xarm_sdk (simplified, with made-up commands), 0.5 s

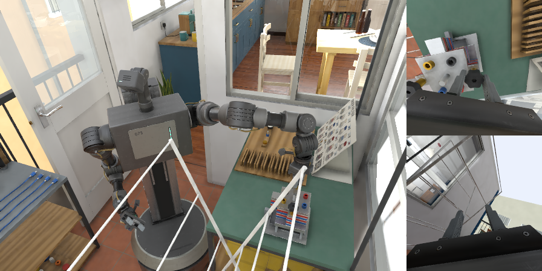R 344 -174 785, 81 19 56, -31 -67 68, 50. L 525 520 960, 0 0 -100, -41 91 0, 38. Base. Camera 1220 -90 1862, -77 23 -59, 33 94 -6
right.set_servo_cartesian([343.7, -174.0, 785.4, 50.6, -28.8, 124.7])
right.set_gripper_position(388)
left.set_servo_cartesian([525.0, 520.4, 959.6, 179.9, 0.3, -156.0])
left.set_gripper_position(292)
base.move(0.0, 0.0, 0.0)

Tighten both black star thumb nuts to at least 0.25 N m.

right.set_servo_cartesian([344.2, -173.5, 785.3, 50.7, -28.8, 124.7])
left.set_servo_cartesian([526.0, 520.6, 956.7, 179.9, 0.3, -146.6])
left.set_gripper_position(408)
